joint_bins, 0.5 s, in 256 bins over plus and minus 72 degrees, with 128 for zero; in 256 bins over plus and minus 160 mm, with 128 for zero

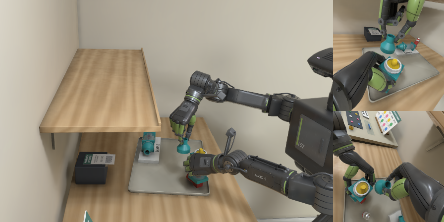R joints 95 38 -69 90 -97 78 -162, 555 -126 1010, 1 1 -100, 82 57 2, 9, tips 15 29 124, 16 61 125, 7 44 65, -10 41 58, -21 40 52. L joints 91 28 -96 95 96 -23 56, 498 -100 918, -30 -71 -63, -91 41 -3, 40, tips 15 -19 124, 20 -73 125, 4 -74 125, -13 -71 122, -28 -68 109. Torso joints 295. Base. Camera 1017 971 1597, -31 -87 -37, -95 32 4

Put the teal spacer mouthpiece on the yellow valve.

128 130 134 140 141 131 119 0 128 128 128 128 128 128 128 128 127 127 129 127 128 128 128 128 128 128 128 128 128 128 67 128 128 128 128 128 128 128 129 127 128 129 127 128 128 128 128 128 128 128
